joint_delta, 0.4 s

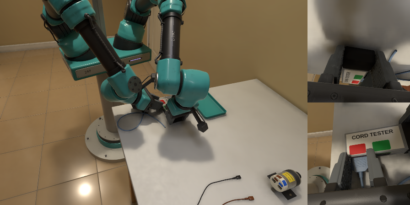R joints -4 52 100 68 37 42, 590 -18 27, 13 81 -57, 99 -16 0, 27. L joints -21 67 68 -15 70 23, 691 3 22, -29 4 -96, -15 -99 1, 45. Camera 1051 -348 503, -63 43 -64, 54 84 4

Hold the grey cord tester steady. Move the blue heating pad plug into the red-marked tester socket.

R501499500497502501512 L501501497501501498515
